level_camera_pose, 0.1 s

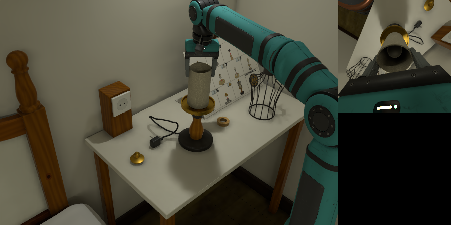R 114 628 1088, -1 100 -1, -100 -1 -3, 79. Camera 938, 0 59 81, 100 -1 0
R528657522499600499400499497079

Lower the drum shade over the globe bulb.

R528659522499600499400499497075
